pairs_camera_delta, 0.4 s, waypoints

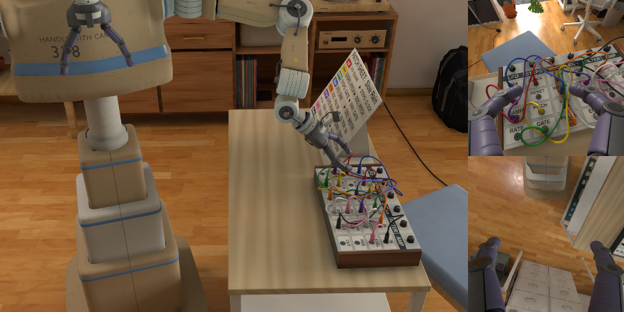R -311 -207 1182, 1 82 57, 96 -17 23, 126, tips 0 -74 146, 0 74 147. L 320 9 1456, 76 59 26, -16 56 -81, 64, tips 0 40 141, 0 -41 142. Base. Camera 1732, -2 -82 -57

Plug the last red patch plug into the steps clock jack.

R: position x=+0 y=+1 z=+0 rotation rx=+0.0 ry=+0.0 rz=+0.0 | L: position x=-63 y=+12 z=-34 rotation rx=+0.4 ry=-0.7 rz=-0.7 grip=+1 thumb thumb_x=+0 thumb_y=+1 thumb_z=+0 index index_x=+0 index_y=+0 index_z=+0 | base forward=+0 left=+0 turn_left=+0.0
